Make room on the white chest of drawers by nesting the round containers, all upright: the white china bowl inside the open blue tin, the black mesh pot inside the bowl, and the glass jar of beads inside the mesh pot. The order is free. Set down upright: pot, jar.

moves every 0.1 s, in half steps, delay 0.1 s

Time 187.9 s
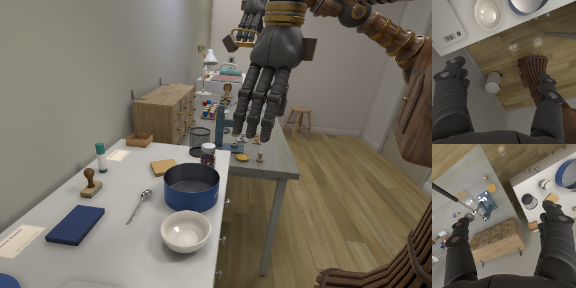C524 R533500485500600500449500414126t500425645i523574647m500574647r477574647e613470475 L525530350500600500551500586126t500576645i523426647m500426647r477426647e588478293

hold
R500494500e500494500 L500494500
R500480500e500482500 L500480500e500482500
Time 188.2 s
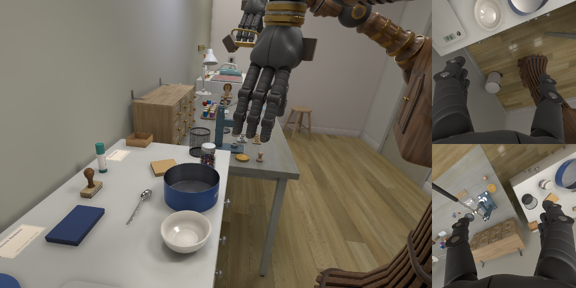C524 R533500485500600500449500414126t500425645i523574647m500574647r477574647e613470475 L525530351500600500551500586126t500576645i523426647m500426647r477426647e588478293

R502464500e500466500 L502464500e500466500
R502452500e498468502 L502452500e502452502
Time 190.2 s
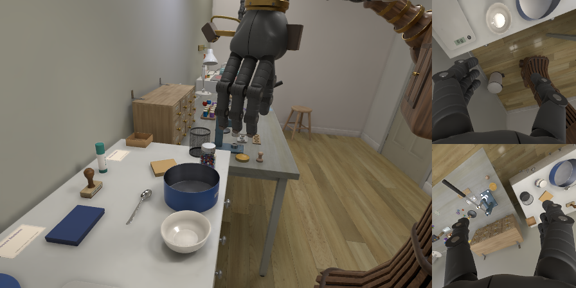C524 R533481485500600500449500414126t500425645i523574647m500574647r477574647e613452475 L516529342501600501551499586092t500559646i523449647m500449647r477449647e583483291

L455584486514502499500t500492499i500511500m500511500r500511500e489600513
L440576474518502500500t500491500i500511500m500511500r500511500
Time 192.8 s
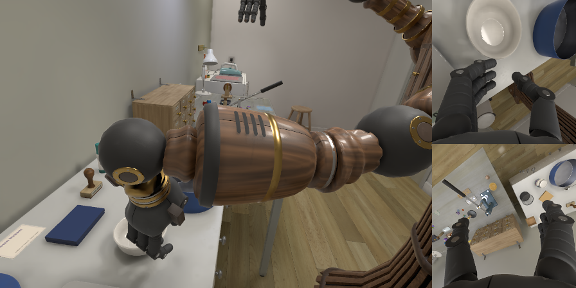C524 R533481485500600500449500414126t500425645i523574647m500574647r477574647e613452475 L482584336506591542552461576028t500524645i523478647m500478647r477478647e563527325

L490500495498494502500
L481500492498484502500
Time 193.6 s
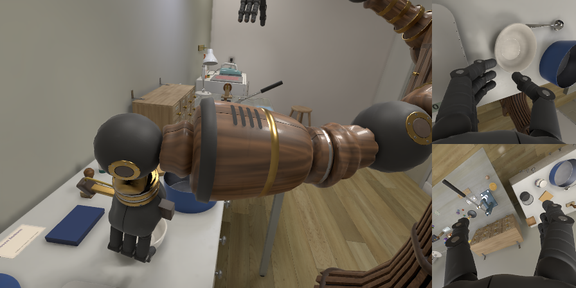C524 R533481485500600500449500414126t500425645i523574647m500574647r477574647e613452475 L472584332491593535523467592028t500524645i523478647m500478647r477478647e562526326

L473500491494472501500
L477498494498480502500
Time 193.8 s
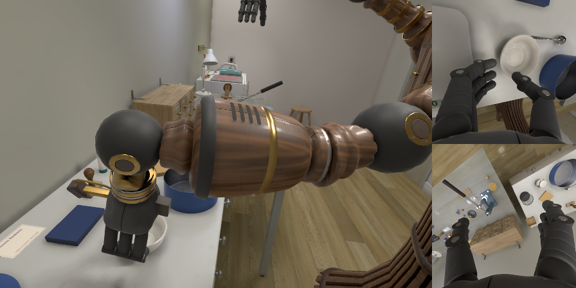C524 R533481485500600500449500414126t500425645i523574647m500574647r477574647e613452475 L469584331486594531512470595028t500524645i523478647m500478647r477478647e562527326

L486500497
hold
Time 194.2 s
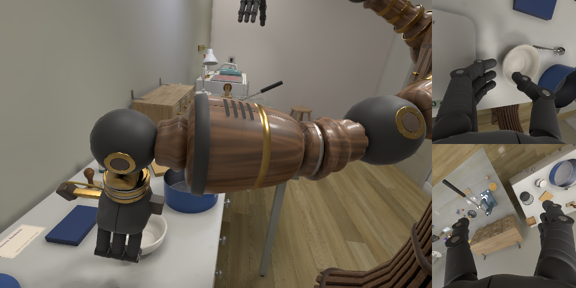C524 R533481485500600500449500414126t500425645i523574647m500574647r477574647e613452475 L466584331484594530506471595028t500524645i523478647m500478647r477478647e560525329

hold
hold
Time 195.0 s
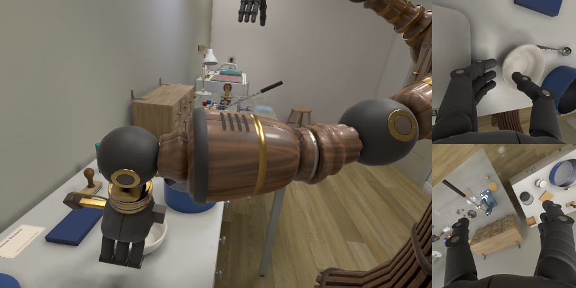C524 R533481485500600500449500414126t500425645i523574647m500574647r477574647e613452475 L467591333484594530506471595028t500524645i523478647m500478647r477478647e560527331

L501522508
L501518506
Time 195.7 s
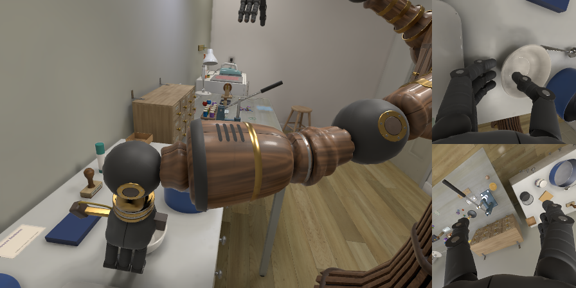C524 R533481485500600500449500414126t500425645i523574647m500574647r477574647e613452475 L467596335484594530506471595028t500524645i523478647m500478647r477478647e559527333

Lt500495500i500505500m500505500r500505500
Lt500495500i500505500m500505500r500505500
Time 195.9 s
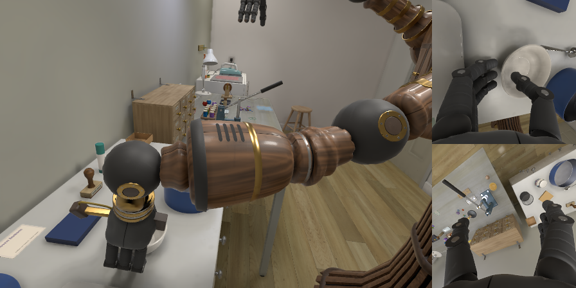C524 R533481485500600500449500414126t500425645i523574647m500574647r477574647e613452475 L467596335484594530506471595022t500521645i523481647m500481647r477481647e559527333

Lt500495500i500505500m500505500r500505500
Lt500495500i500505500m500505500r500505500
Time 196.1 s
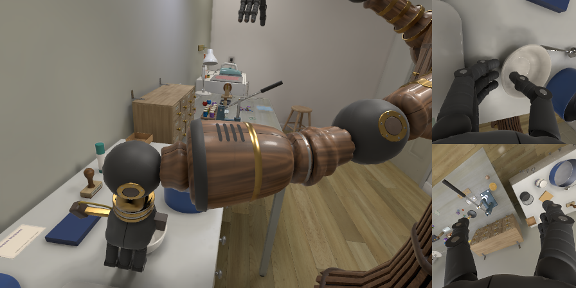C524 R533481485500600500449500414126t500425645i523574647m500574647r477574647e613452475 L467596335484594530506471595017t500518645i523484647m500484647r477484647e559527333

Lt500495500i500505500m500505500r500505500
Lt500495500i500505500m500505500r500505500
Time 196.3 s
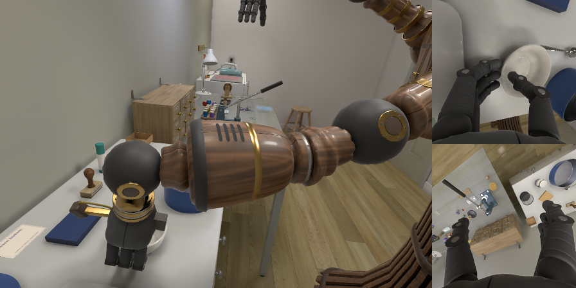C524 R533481485500600500449500414126t500425645i523574647m500574647r477574647e613452475 L467596335484594530506471595011t500515645i523487647m500487647r477487647e559527333

Lt500495500i500505500m500506500r500505500
Lt500495500i500505500m500506500r500505500
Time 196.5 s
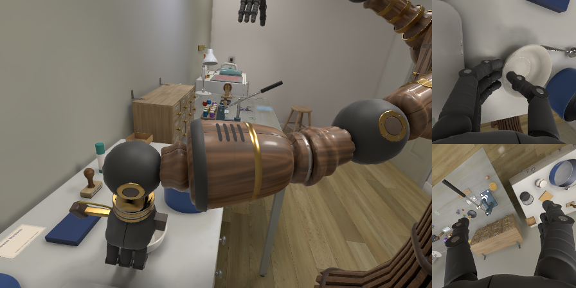C524 R533481485500600500449500414126t500425645i523574647m500574647r477574647e613452475 L467596335484594530506471595006t500513645i523490647m500489647r477490647e559527333

Lt500497500i500505500m500501500r500505500
Lt500494497i500503499m500504498r500503499
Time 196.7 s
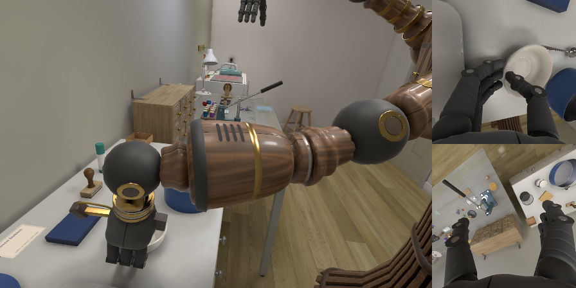C524 R533481485500600500449500414126t500425645i523574647m500574647r477574647e613452475 L467596335484594530506471595002t500511645i523493647m500491648r477493647e559527333

Lt500487493i500505497m500508496r500505497
L500500500t500482490i500507495m500512494r500507495
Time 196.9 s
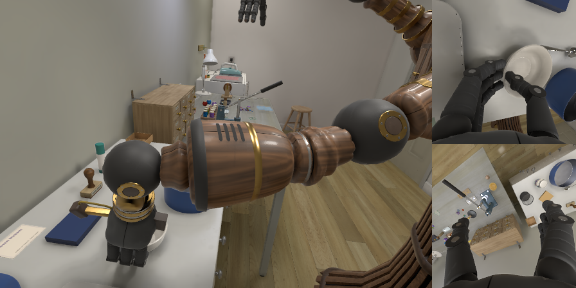C524 R533481485500600500449500414126t500425645i523574647m500574647r477574647e613452475 L467595335484594530506471595001t500510645i523494647m500491648r477495647e559527333

L500492500t500484491r500506496
L500480500t500483492i500507497m500513495r500507497
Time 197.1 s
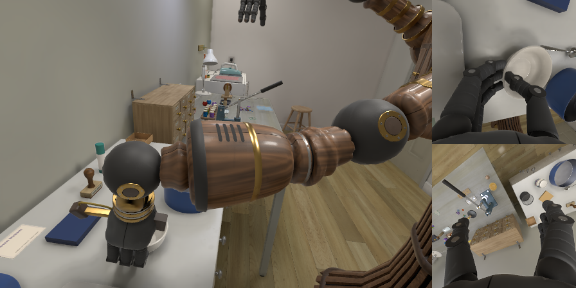C524 R533481485500600500449500414126t500425645i523574647m500574647r477574647e613452475 L467596335484594530506471595000t500508644i523496645m500492647r477496645e559527333

L502464502
L503444508
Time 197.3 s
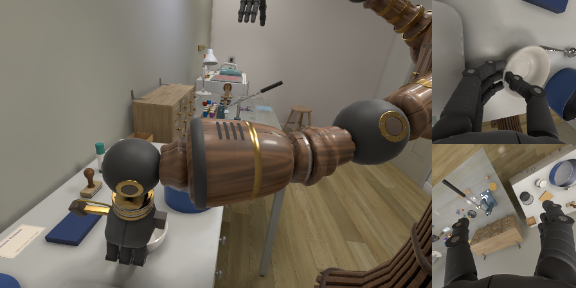C524 R533481485500600500449500414126t500425645i523574647m500574647r477574647e613452475 L466594335484594530506471596000t500508644i523496645m500492647r477496645e560528333

L507434515500504500500t500483491m500513494
L508430525500514500500
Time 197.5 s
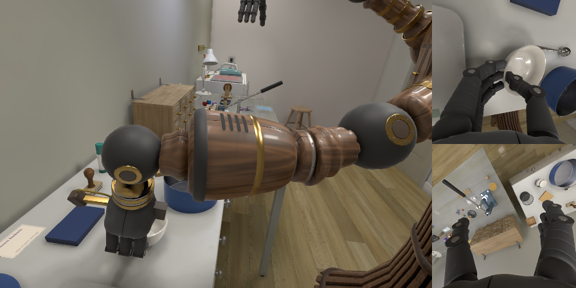C524 R533481485500600500449500414126t500425645i523574647m500574647r477574647e613452475 L467589335484594529506471596000t500508644i523496646m500492647r477496645e561528330

L509440533502524498500
L508454539502530498500
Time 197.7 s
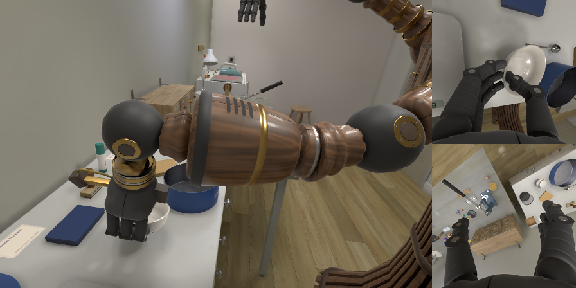C524 R532481485500600500449500414126t500425645i523574647m500574647r477574647e613452475 L467581338485594530510472595000t500508644i523496646m500492647r477496645e561528329

L512466541502534498500
R504496496 L514472540502534498500
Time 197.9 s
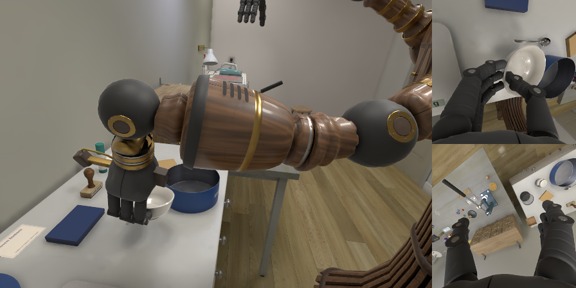C524 R533482486500600500449500414126t500425645i523574647m500574647r477574647e614450475 L468576343489594532521471593000t500508644i523496646m500492647r477496645e560527331

R500498496 L512482539502534498500
R496500498 L510490543502534498500
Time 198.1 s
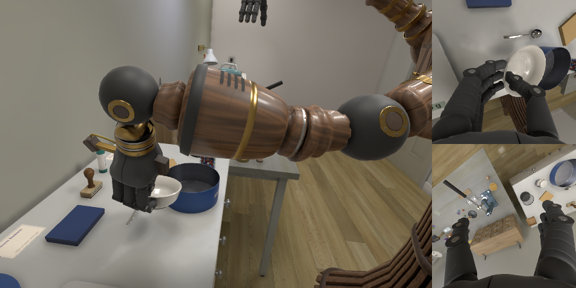C524 R534481485500600500449500414126t500425645i523574647m500574647r477574647e614450475 L470573347494594533533471590000t500508644i523496646m500492647r477496645e558526334

L510494545502532498500
L513494550504532498500
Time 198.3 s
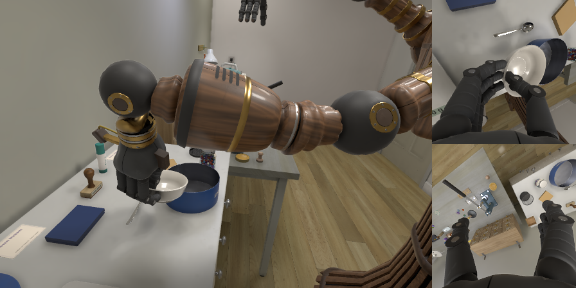C524 R533481485500600500450500414126t500425645i523574647m500574647r477574647e613452475 L471572352499594534544470584000t500508644i523496646m500492647r477496645e557525337

L513494552502534500500
R504496502 L513494554502534500500
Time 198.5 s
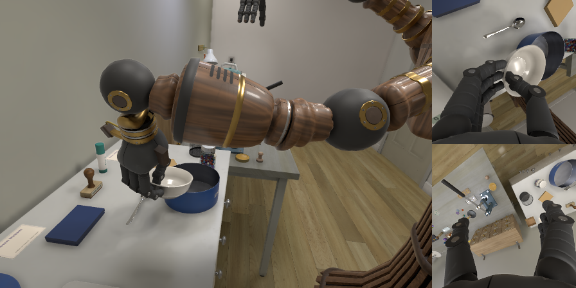C524 R532482485500600500450500414126t500425645i523574647m500574647r477574647e613452475 L472572357504594535554469578000t500508644i523496646m500492647r477496645e556525340

R500500502 L511498553502534498500
L509500551502534498500
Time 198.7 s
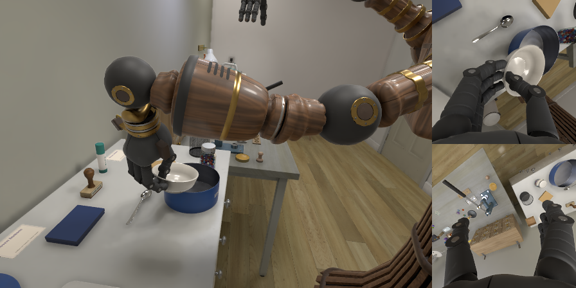C524 R533481485500600500449500414126t500425645i523574647m500574647r477574647e613452475 L474571363508593535564468570000t500508644i523496646m500492647r477496645e554524344

L509500551502534498500
L511498547502534498500
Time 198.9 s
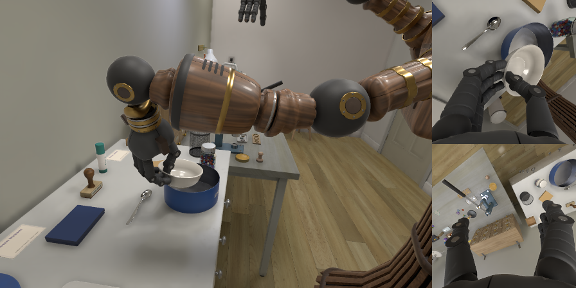C524 R532482485500600500449500414126t500425645i523574647m500574647r477574647e613453476 L475572370514593534575467558000t500508644i523496646m500492647r477496645e552522352

L513496548500534500500
R504498500 L513498548500532500500
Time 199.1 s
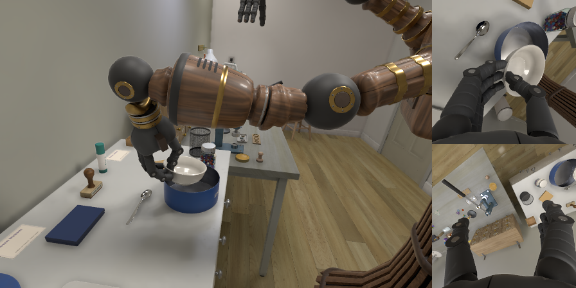C524 R532481485500600500449500414126t500425645i523574647m500574647r477574647e613453476 L476572374518593533580467550000t500508644i523496646m500492647r477496645e551521354

L513502552502530498500
L513506554502528498500i500506498m500514494r500506497
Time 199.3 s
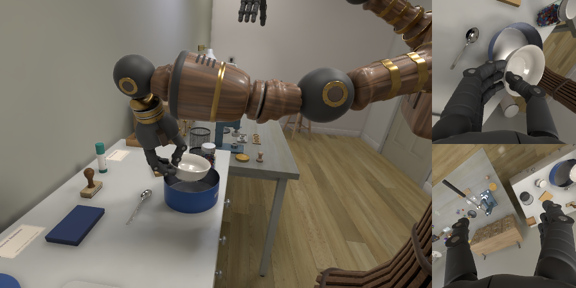C524 R533481485500600500449500414126t500425645i523574647m500574647r477574647e613453476 L477572379522593530586467540000t500508644i523496646m500492647r477496645e550519359

L512508545500520500500
L509508531500510500500
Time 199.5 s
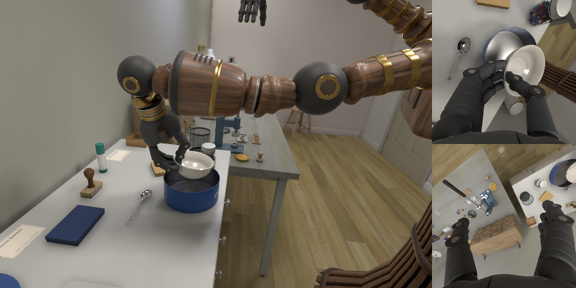C524 R533481485500600500449500414126t500425645i523574647m500574647r477574647e613453475 L478573385526592528589466530000t500508644i523495646m500492647r477496645e549517363

L508508517
hold
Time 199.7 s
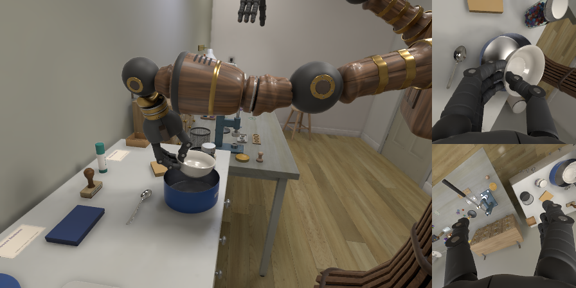C524 R533482485500600500449500414126t500425645i523574647m500574647r477574647e613453476 L479574389527593527591466526000t500508644i523495646m500492647r477496645e549518366

R502496498
hold
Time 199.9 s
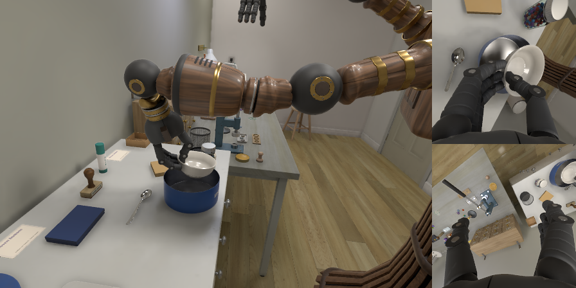C524 R533481485500600500449500414126t500425645i523574647m500574647r477574647e613452475 L480575390527593527591466526000t500508644i523495646m500492647r477496645e550519366

L500498500
hold
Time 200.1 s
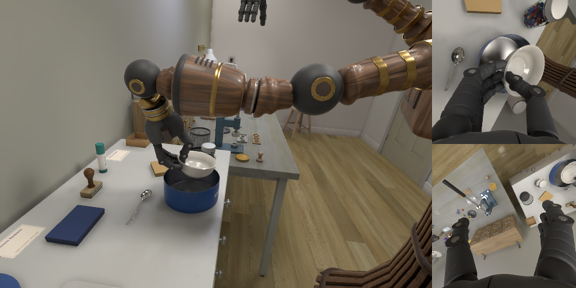C524 R533481485500600500449500414126t500425645i523574647m500574647r477574647e613453475 L480575390527593527591466526000t500508644i523495646m500492647r477496645e550519366

hold
L502508500
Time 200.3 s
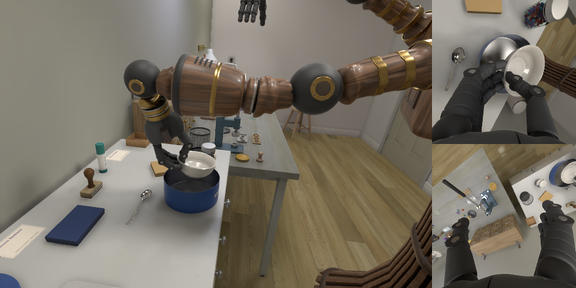C524 R533481485500600500449500414126t500425645i523574647m500574647r477574647e613453476 L480575390527593527590466526000t500508644i523495646m500492647r477496645e550518366

L504520500
R502500500e504492498 L504532500
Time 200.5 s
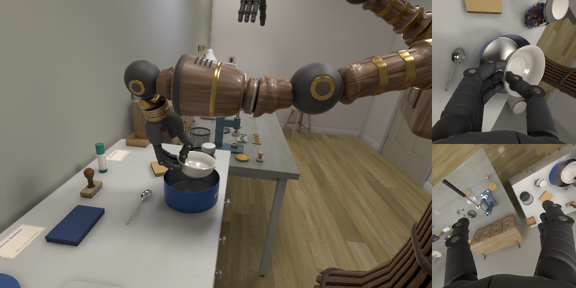C524 R533481485500600500449500414126t500425645i523574647m500574647r477574647e613453476 L480576390527593527591466526000t500508644i523495646m500492647r477496645e550518366

Re504490498 L504540500500500502500
L504532500497498508500
